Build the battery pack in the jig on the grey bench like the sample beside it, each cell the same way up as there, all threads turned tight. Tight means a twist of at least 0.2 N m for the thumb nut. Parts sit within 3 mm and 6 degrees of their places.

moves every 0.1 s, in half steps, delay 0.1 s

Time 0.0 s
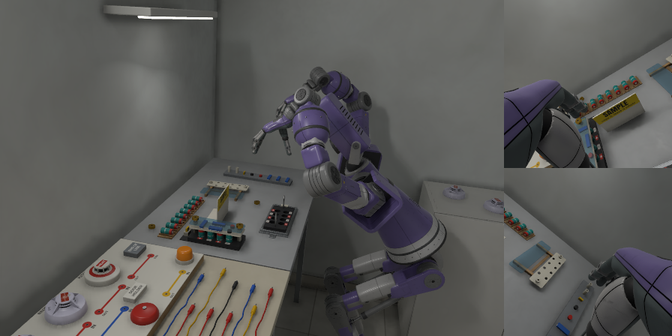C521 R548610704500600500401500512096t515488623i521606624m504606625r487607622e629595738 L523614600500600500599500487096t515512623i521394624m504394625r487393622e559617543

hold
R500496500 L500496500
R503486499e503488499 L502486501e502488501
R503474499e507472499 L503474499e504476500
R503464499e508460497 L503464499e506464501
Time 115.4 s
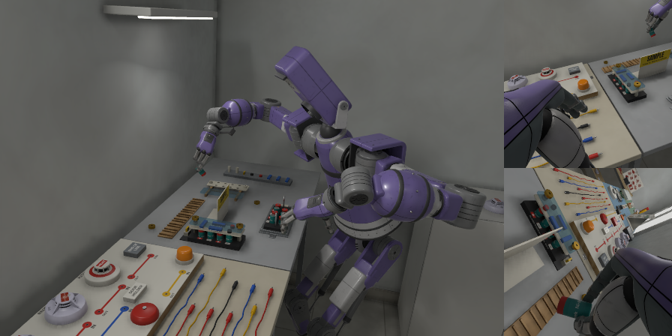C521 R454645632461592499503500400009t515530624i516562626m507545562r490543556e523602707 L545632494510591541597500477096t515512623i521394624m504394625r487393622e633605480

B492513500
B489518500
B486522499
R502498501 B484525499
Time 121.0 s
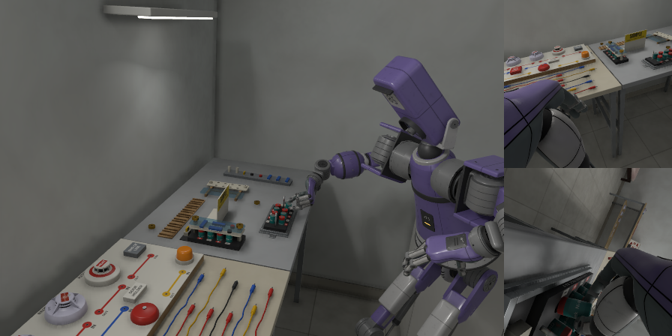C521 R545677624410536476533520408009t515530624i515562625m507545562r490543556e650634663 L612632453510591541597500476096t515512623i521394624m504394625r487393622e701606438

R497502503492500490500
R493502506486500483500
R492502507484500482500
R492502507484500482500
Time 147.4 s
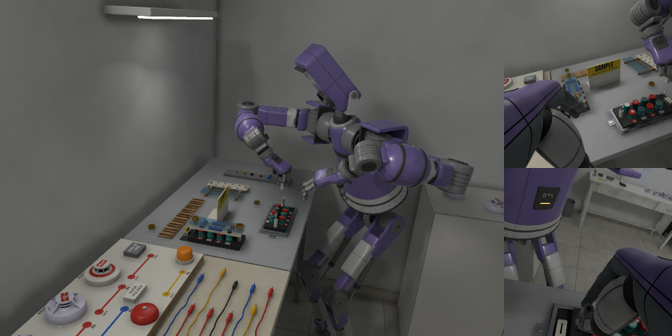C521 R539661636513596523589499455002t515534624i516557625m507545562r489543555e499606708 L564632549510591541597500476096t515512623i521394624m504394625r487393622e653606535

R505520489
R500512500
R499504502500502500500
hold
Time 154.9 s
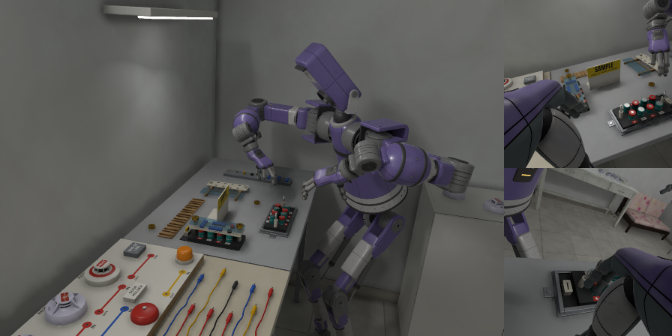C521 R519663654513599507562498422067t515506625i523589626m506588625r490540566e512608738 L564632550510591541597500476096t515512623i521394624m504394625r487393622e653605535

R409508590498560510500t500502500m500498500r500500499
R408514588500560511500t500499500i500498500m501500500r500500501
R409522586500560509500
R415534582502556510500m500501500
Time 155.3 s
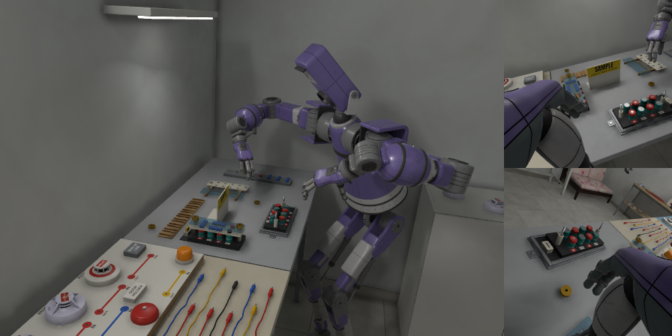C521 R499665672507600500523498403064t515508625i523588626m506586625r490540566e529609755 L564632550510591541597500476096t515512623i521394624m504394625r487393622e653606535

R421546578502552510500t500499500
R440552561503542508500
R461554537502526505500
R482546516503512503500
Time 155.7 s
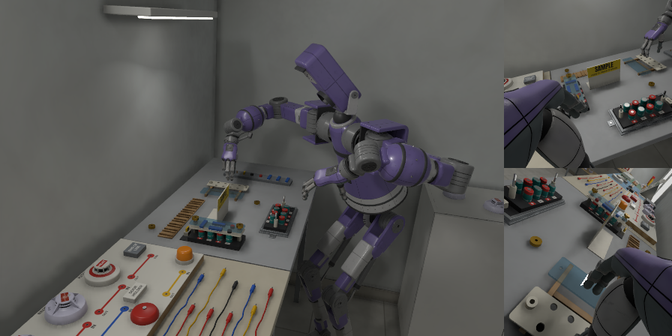C521 R483674688502600499485499401065t515507625i523587626m506587625r490540567e537609760 L564632550510591541597500476096t515512623i521394624m504394625r487393622e653606535

R493534506
R500518500
hold
hold
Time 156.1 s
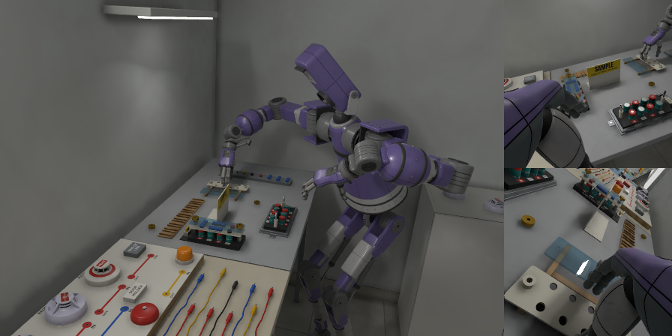C521 R480681690500600500479500402065t515507625i523587626m506587625r490540567e536610759 L564632550510591541597500476096t515512623i521394624m504394625r487393622e653606535

R500500500
hold
R500506500
R498516499
R498522499
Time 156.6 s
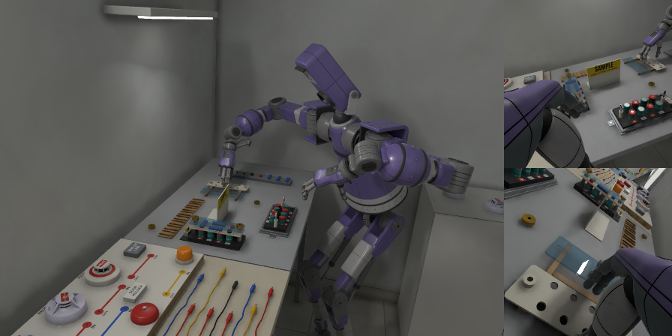C521 R480682690500600500479500402065t515507625i523587626m506587625r490540567e536610759 L564632550510591541597500476096t515512623i521394624m504394625r487393622e653606535

R500522500
R500518500
R500514500
R500508500
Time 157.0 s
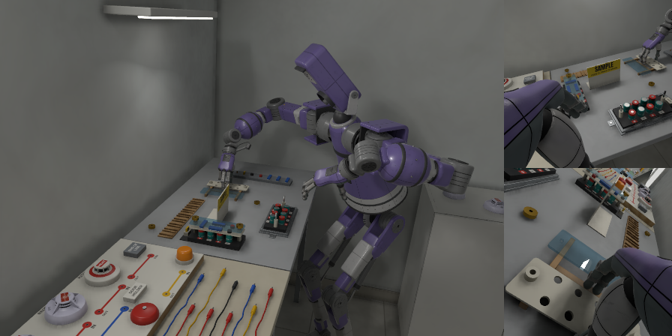C521 R480686690500600500479500402065t515507625i523587626m506587625r490540567e534611758 L564632550510591541597500476096t515512623i521394624m504394625r487393622e653606535

hold
R500500500
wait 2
Rt500504500i500496500m500495500
hold
Rt500504500i500496500m500495500
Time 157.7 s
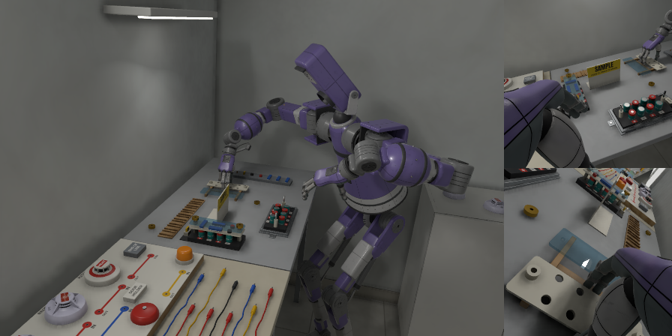C521 R480687690500600500479500402061t515508625i523585626m506585625r490540567e534611758 L564632550510591541597500476096t515512623i521394624m504394625r487393622e653606535

Rt500504500i500496500m500495500
Rt500504500i500496500m500495500
Rt500499500i500496500m501500500
Rt500502500i500499500m500499500r500500499
Rt500508499i500498499m500497499r500500498
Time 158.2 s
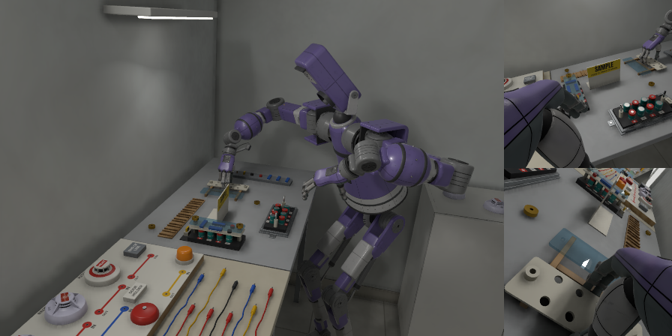C521 R480687690500600500479500402056t515510625i523580626m507581626r490540567e534611758 L564632550510591541597500476096t515512623i521394624m504394625r487393622e653606535

Rt501514499i500496500m500494499r500500497
Rt501515498i500494499m500493498r500500497
R500496500i500492499m500492498r500500497
R500492500t500514498m500491498r500500497
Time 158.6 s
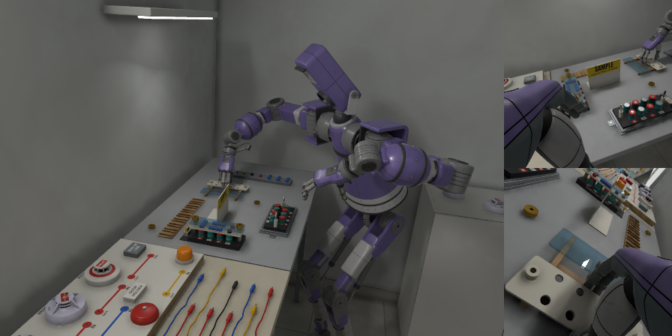C521 R480687690500600500479500402053t515513624i524580625m507580625r490540563e534611758 L564632550510591541597500476096t515512623i521394624m504394625r487393622e653606535

R505478494500496500500r500500497
R514458480500490500500t501511499i499491500m500495500r500500497
R530444457500476500500r500501497
R550440428498460499500t502512499i499491499m500497500r500501497
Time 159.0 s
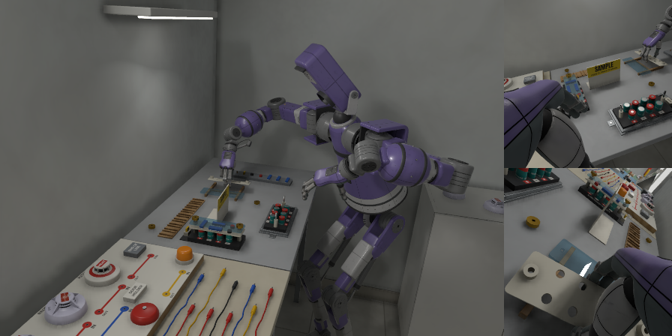C521 R482681688500600500485500401041t514518624i524577625m507572624r490540560e535610759 L564632550510591541597500476096t515512623i521394624m504394625r487393622e653606535

R564446406498446499500t502513498i499491499
R572456394500440500500r500501498e441494460
R575464391500440500500e429488444
R578470390498438499500e421486427
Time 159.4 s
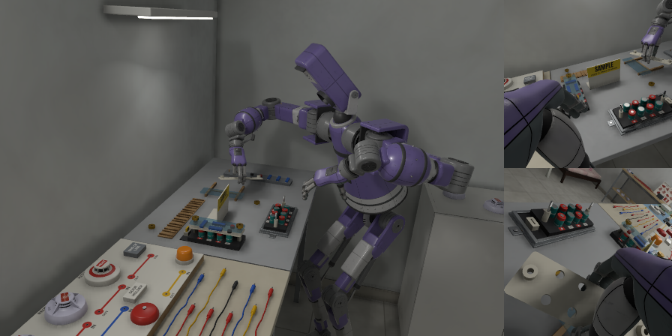C521 R496670668499600500524500403040t514518624i524575625m507570624r490542557e527610754 L564632550510591541597500476096t515512623i521394624m504394625r487393622e653605535

R581476389499436497500r500501499
R580478387499436497500
R576484390500438500500
R580488387498436499500e429496361
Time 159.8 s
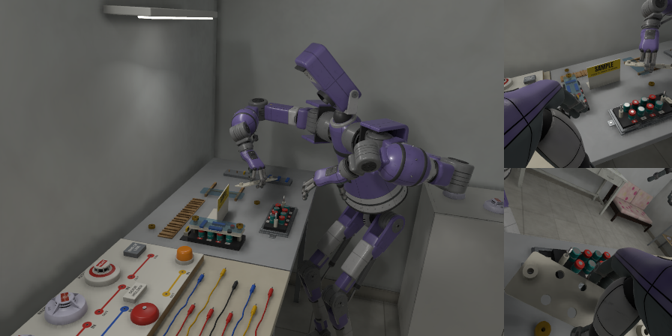C521 R513665644500600500565500424040t514518624i524575625m507570624r490543555e510607735 L564632550510591541597500476096t515512623i521394624m504394625r487393622e653605535

R579492389498436499500e442496347
R577498392498438499500e459502343
R570508404498446499500e476510353
R552518429500460500500t503514498m499498500
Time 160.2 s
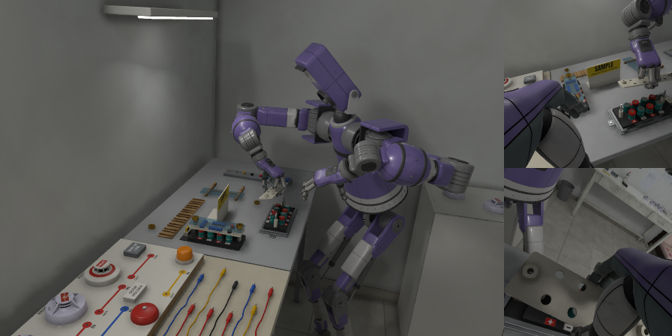C521 R530664621500600500592500462040t514518624i524575625m507570624r490543555e498607704 L564632550510591541597500476096t515512623i521394624m504394625r487393622e653605535

R530522459500476500500
R513522482
R502514496
R499508502
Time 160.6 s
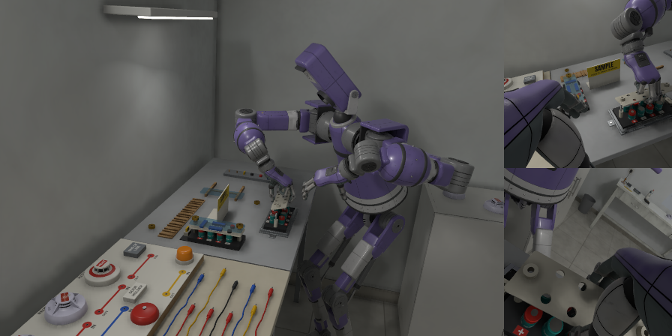C521 R536668613500600501597500476040t515518624i524576625m506570624r490543555e497610687 L564632550510591541597500476096t515512623i521394624m504394625r487393622e653605535

hold
hold
hold
R500494500
R498488504500502500500
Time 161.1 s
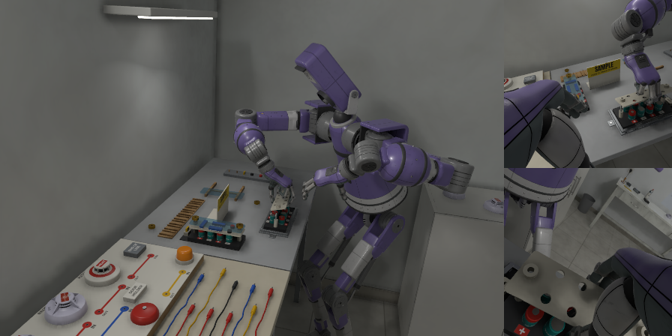C521 R536669614500600500597500476040t516518624i524576625m506570624r490543555e497611687 L564632550510591541597500476096t515512623i521394624m504394625r487393622e653605535

R485480519500512500500
R468476542500524500500
R447480575500542500500e509480616
R432488597500554500500e524482647
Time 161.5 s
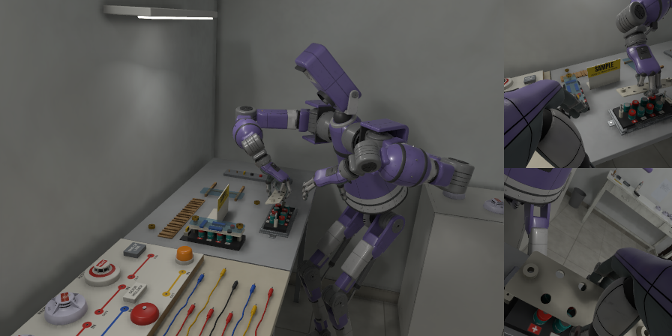C521 R531665620500600500593500464040t516518624i524576625m506570624r490543555e497609695 L564632550510591541597500476096t515512623i521394624m504394625r487393622e653605535

R426496607500560500500e542492655
R424504610500562500500e559500647
R424510610500562500500e571500635
R424514610503564499500
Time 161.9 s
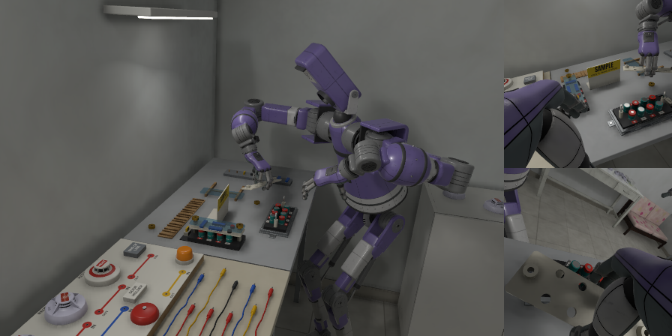C521 R514664643500600499568499427040t516518624i524576625m506570624r490543555e505607727 L564632550510591541597500476096t515512623i521394624m504394625r487393622e653605535

R422516610503564499500
R421520611502564501500t501513498m501498499
R423526608502560501500
R422530610502560501500
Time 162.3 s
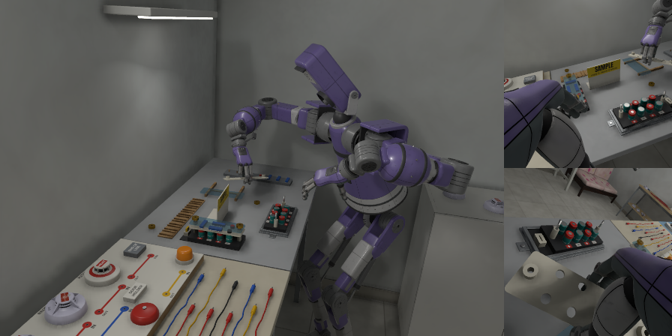C521 R498668666501600500527500404040t515518624i524576625m506569624r490543555e522609749 L564632550510591541597500476096t515512623i521394624m504394625r487393622e653606535

R426538605501560503500
R433546595501554503500
R451552570502540501500
R470550541500524500500
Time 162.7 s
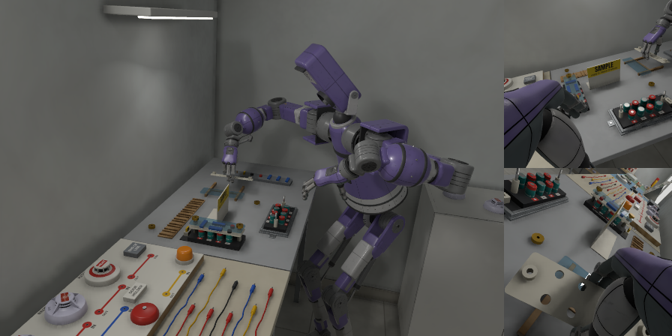C521 R482677687500600500486500401040t515518624i524575625m507569623r490543555e535610759 L564632550510591541597500476096t515512623i521394624m504394625r487393622e653606535

R487542518
R496532505502502501500
R500522500502500501500
R501512498
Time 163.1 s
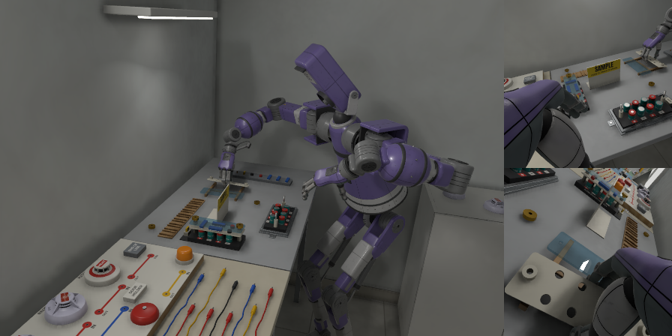C521 R480685691500600500479500402040t515518624i524575625m507569623r490543555e535611759 L564632550510591541597500476096t515512623i521394624m504394625r487393622e653606535

R501506498
R501506498
hold
R500504500
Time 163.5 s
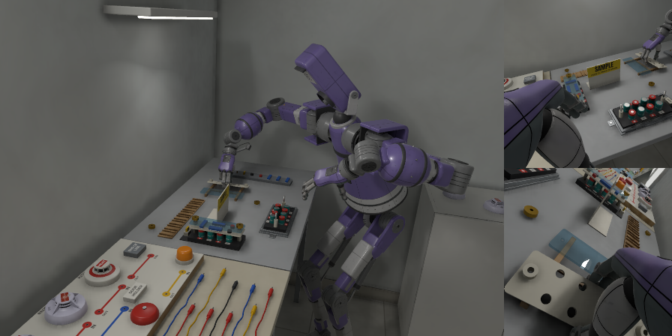C521 R480687690500600500479500402040t515518624i524575625m507569623r490543555e534611758 L564632550510591541597500476096t515512623i521394624m504394625r487393622e653606535

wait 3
Rt501507499i499496500m500499500
Rt501500500i500499500m500499500
Rt500499500i500501500m500501500
Rt500499500i500502500m500502500
Rt500499500i500502500m500503500
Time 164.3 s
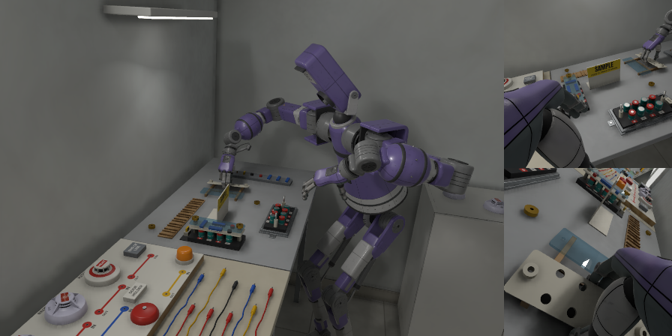C521 R480687690500600500479500402043t515515624i524577625m507570624r490543555e534611758 L564632550510591541597500476096t515512623i521394624m504394625r487393622e653606535

Rt500498500i500503500m500503500
Rt500492500i500509500m500511501r500499504
Rt500491500i500510500m500514501r500499505
Rt500493500i500507500r500499505
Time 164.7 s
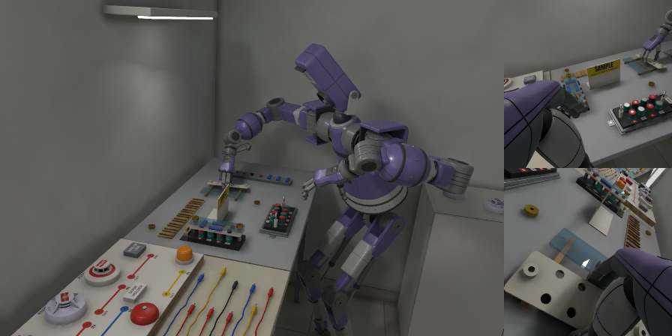C521 R480687690500600500479500402055t515511624i524583625m507578624r490542557e534611758 L564632550510591541597500476096t515512623i521394624m504394625r487393622e653606535

Rt500497500i500502500r500499506
Rr500499505
Rm500501501r500499504
hold
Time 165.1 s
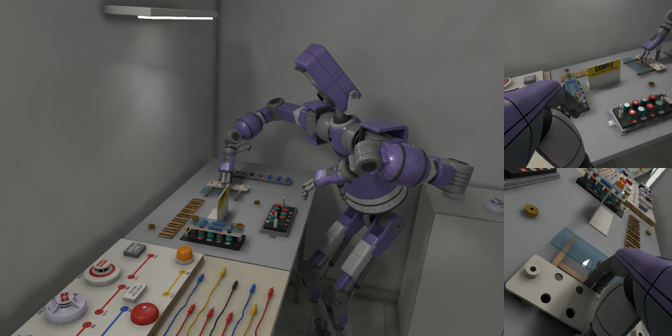C521 R480687690500600500479500402065t515506624i524587625m507586625r490541564e534611758 L564632550510591541597500476096t515512623i521394624m504394625r487393622e653606535

hold
R501498498r500500501
R502498496500498500500
hold
hold
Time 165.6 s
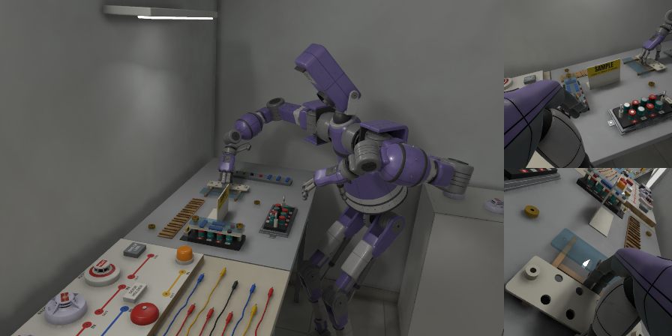C521 R480687690500600500480500402066t515506624i524587625m507587626r490540566e534611758 L564632550510591541597500476096t515512623i521394624m504394625r487393622e653606535

hold
Rt500505500i500495500m499495500
hold
Ri500495500m500495500
Rt500504500i500495500m500495500
R500498500t500504500i500495500m500494500
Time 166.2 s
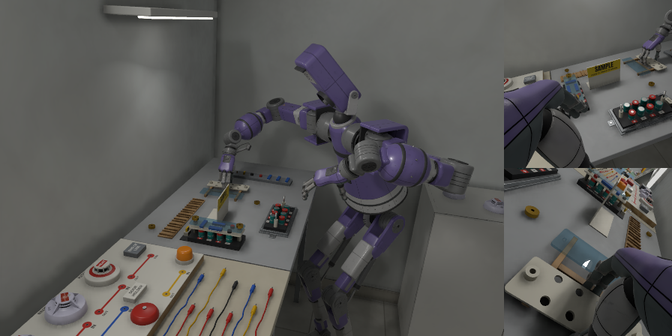C521 R480687690500600500480500402057t515510624i524582625m506582626r490540566e534611758 L564632550510591541597500476096t515512623i521394624m504394625r487393622e653606535

Rt500499500i500499500m500499500
Rt500506500i500499500m500498499r500500499
Rt500512499i499497499m500496498r500500497
Rt501516498i499494499m500494498
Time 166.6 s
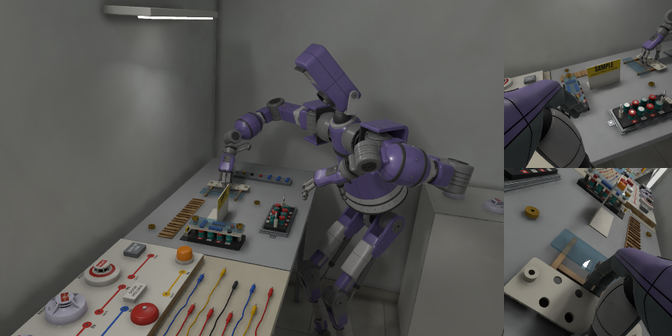C521 R480687690500600500480500402056t515509625i524580625m506580626r490540566e534611758 L564632550510591541597500476096t515512623i521394624m504394625r487393622e653606535

Rt501514499r500500497
Rt501514499i500492500m500492499r500500497
R500496500
R500492500r500500497
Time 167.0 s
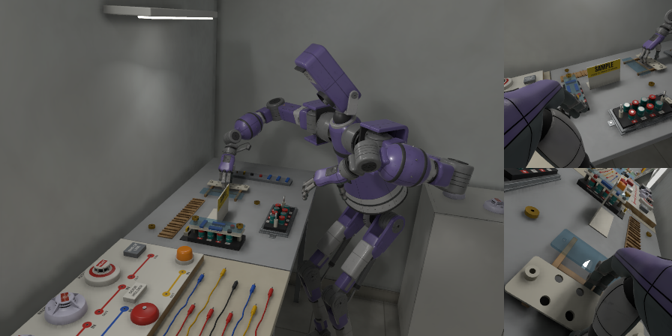C521 R480687690500600500480500402053t515512624i523580625m506580625r490540562e534611758 L564632550510591541597500476096t515512623i521394624m504394625r487393622e653606535

R500486500r500501497
R500488500t501514498i499491499m500493499
Rt501512498i499490499m500495499r500501497
R500498500i499489499
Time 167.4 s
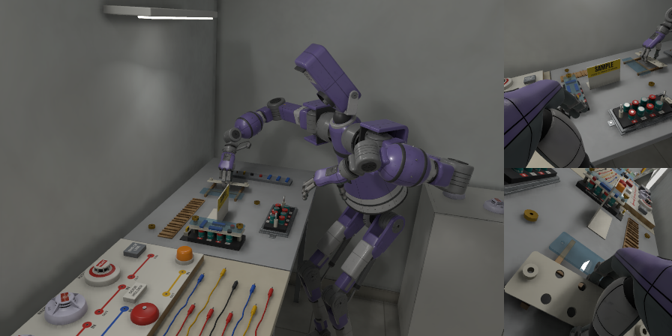C521 R480685690500600500480500402042t515518624i524577625m506572624r490541559e535611759 L564632550510591541597500476096t515512623i521394624m504394625r487393622e653606535

Rt501513498m500497500r500501498
Ri499491499
R500502500
R500508500
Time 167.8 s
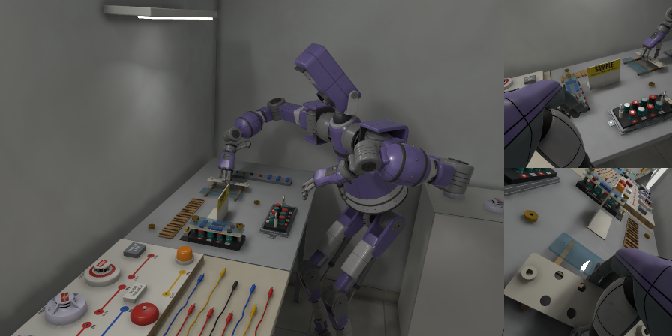C521 R480684690500600500480500402040t514517624i524575625m506570624r490542556e535611759 L564632550510591541597500476096t515512623i521394624m504394625r487393622e653606535

R500510500
R500510500
R501508498
hold
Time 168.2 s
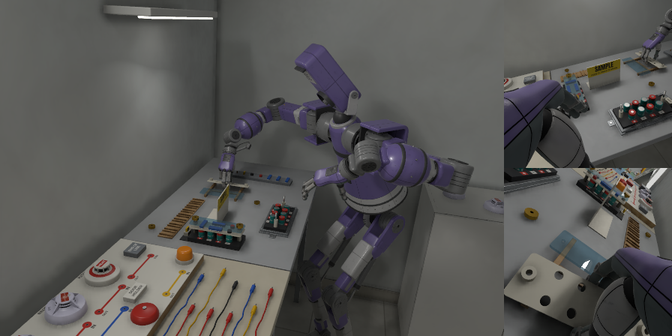C521 R480686690500600500480500402040t514517624i524575625m506570624r490542556e534611758 L564632550510591541597500476096t515512623i521394624m504394625r487393622e653606535

R500502500
hold
hold
Rt503514498i499492499r500501500
hold
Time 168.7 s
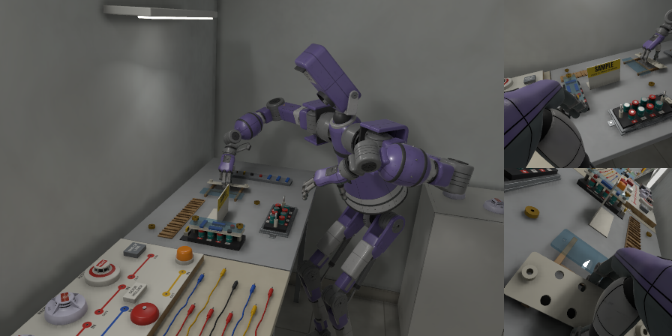C521 R480687690500600500480500402040t514517624i524575625m506570624r490542556e534611758 L564632550510591541597500476096t515512623i521394624m504394625r487393622e653606535

Rt501507499i500496500m500499500
Rt499500500i500500501m500500501r500499500
Rt499499500i500501500m500501500
Rt500499500i500501500m500502500
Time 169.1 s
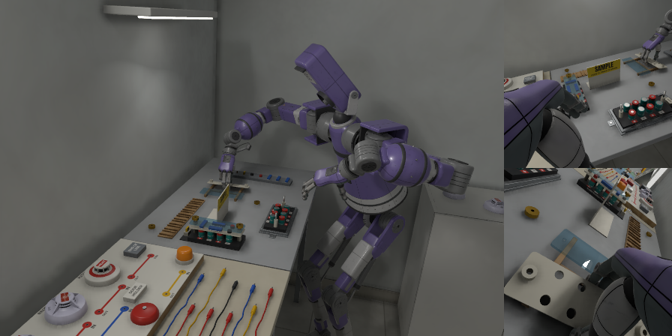C521 R480687690500600500480500402043t515515625i524577626m506571625r490543556e534611758 L564632550510591541597500476096t515512623i521394624m504394625r487393622e653606535

Rt500499500i500502500m500503500
Rt500498500i500503500m500503500
Rt500492500i500509500m500511500r500499504
Rt501491499i500510499m500513500r500499505
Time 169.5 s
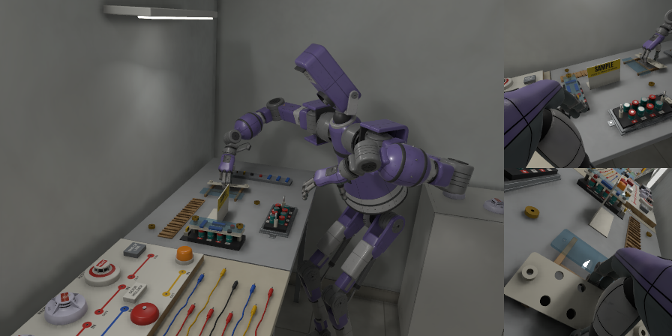C521 R480687690500600500480500402048t514513625i524579626m506574625r490542556e534611758 L564632550510591541597500476096t515512623i521394624m504394625r487393622e653606535

Rt501494500i500506500r500499505
Rm500506500r500499506
Rr500499505
hold
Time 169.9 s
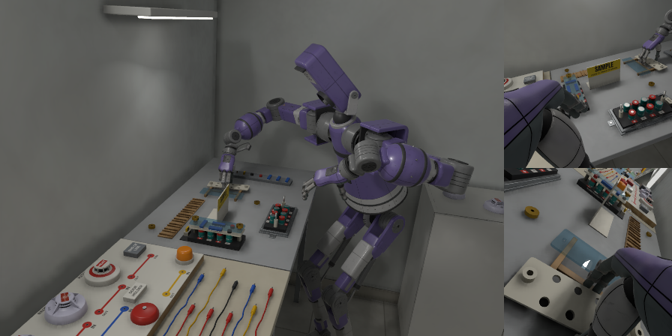C521 R480687690500600500480500402066t515506624i524587626m506586625r490540563e534611758 L564632550510591541597500476096t515512623i521394624m504394625r487393622e653606535

hold
R501498498497498501500r500500501
R501496498495498502500
R501498498
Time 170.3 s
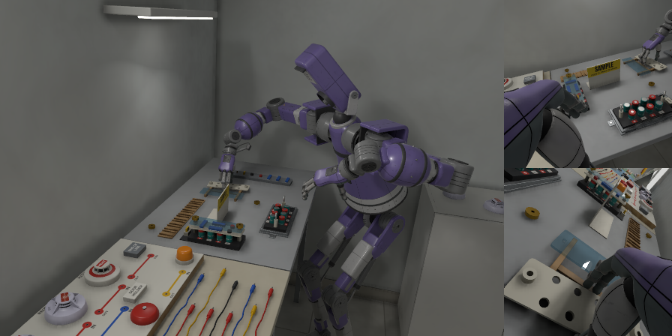C521 R480687690500600499481499402066t515506625i524587626m506587625r490540566e534611758 L564632550510591541597500476096t515512623i521394624m504394625r487393622e653606535

hold
hold
hold
R500500500500494500500
R500502500500488500500
